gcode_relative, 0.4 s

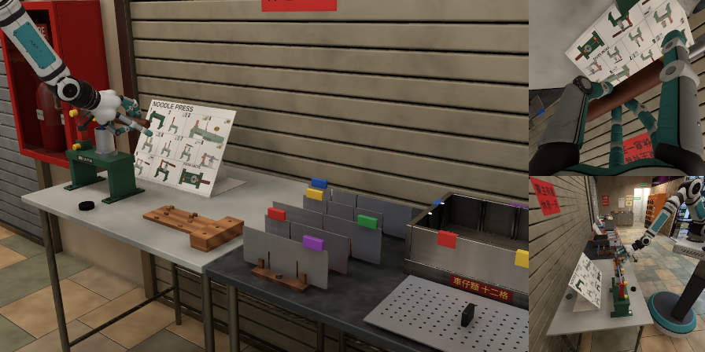R 448 615 272, 55 65 -53, 35 40 85, 25, tips 0 -24 146, 96 -31 143, 12 15 145, -11 15 145, -98 -32 142. Base. Camera 815 -1001 615, 2 95 -31, 100 -3 -2

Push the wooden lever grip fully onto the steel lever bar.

G91 G1 X-7.9 Y7.0 Z0.7 A0.0 B0.0 C0.0 S10.5
M100 (ring) -0.8 0.8 1.1
